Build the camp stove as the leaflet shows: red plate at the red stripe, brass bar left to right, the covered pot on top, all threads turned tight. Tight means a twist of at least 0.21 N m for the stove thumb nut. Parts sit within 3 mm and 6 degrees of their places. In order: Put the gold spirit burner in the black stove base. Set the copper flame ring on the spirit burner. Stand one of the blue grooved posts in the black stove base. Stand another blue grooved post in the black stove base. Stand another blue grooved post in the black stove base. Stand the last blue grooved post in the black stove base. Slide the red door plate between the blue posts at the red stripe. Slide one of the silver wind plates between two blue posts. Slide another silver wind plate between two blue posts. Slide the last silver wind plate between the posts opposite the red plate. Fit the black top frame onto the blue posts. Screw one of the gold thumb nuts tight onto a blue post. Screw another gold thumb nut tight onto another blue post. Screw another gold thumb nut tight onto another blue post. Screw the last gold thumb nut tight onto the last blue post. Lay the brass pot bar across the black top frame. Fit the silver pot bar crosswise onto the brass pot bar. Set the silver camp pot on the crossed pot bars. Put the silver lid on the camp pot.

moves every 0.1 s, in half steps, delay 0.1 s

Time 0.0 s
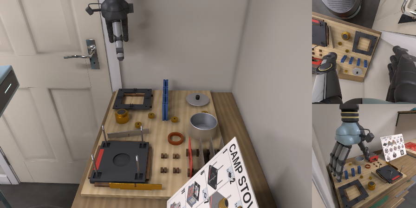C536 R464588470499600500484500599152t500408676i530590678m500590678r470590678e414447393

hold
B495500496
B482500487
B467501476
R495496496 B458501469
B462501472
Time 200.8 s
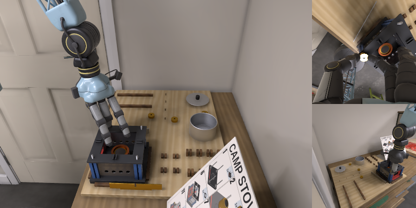C536 R454626399504600494560493421019t500477675i530601674m500520677r470595676e397454408

R500500500500536500500
R499500498500536500500
R499500498500536500500
R500500500501536502500
R500500500503536500500
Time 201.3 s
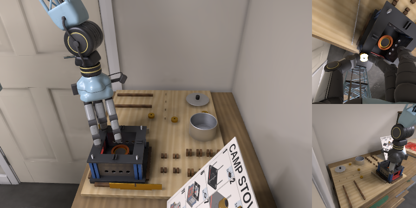C536 R454626399502600492532492406019t500477675i530600674m500520677r470595676e395456414

R499500498502536499500
R499498498500536500500
R500500500500536500500
R500500500500536500500
R497500500500528500500
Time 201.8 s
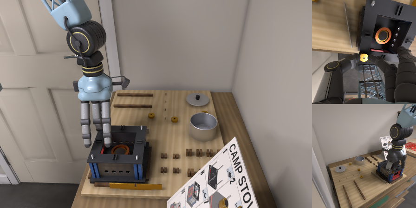C536 R454626399500600492505492400020t500477675i530600674m500520677r470595676e394459419

R497500500501520502500
R497500500503514500500
R497500500502514499500
R497500500500514500500
R497500500500514500500
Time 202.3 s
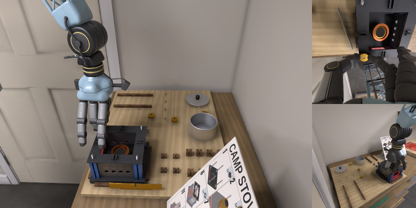C536 R454626399499600492486492401020t500477675i530600674m500520677r470595676e393460422

R497500500501512502500
R496500501501512502500
R496502501501512502500
R494510502500512500500t500519491m500468483
R494510502500512500500
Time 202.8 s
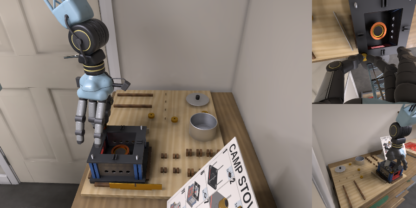C536 R455625398498600493476492403006t500487671i530600674m500516676r470595676e392460423

R494510502501514502500t500516493i500500499m500466481r500501500
R494510502501522502500
R500500500500496500500i500499500
Ri500495502r500499500
hold
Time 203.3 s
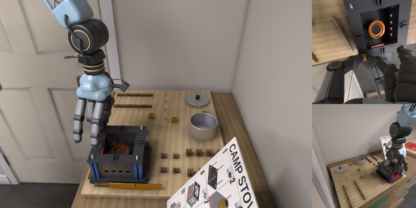C536 R455625398498600493472492404006t500487672i530599674m500516676r470596676e392461424

hold
hold
R501502502500510500500
R500502500500520500500
R500502500500526500500
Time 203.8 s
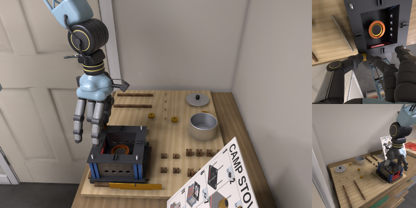C536 R455625398498600493467493406006t500486672i530595676m500516676r470594676e392460424

R500502500500524500500
R501502502500516500500
hold
hold
R500502500498510501500
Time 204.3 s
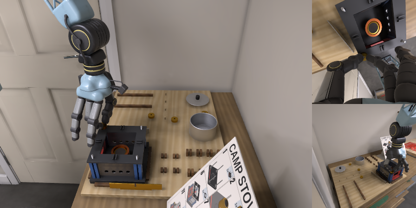C536 R455624398497600493455493411005t500487672i530595676m500516676r470595676e391461426

R500502500498520501500
R501502502500524500500
R501502502500524500500
hold
R501504502500506500500
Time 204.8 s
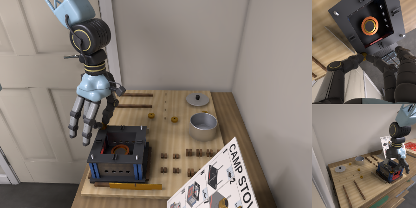C536 R455624398496600493441492419004t500487672i530595676m500515676r470595676e391463428

hold
hold
R500500500
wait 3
Rt500516492
R501502502t500510495i500505498m500474486r500506498
Rt500497500i500518490m500493496r500516491
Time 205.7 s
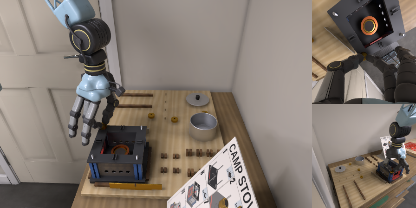C536 R455624398496600494441492420004t500487672i530595676m500515676r470595676e391463428

R501504502t500484503i500522487m500511501r500524485
Rt500481504i500520486m500515502r500520486
Rt500479505i500514489m500516503r500513490
R500502500t500487503m500508502r500508494
Rt500496501m500502501
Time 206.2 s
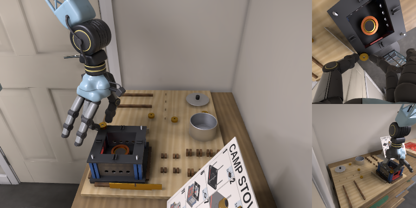C536 R455625398496600493441492420032t500472675i530620660m500527678r470620661e391463428

Rt500501500
Rm500499500
hold
R500498500
R500494500
hold
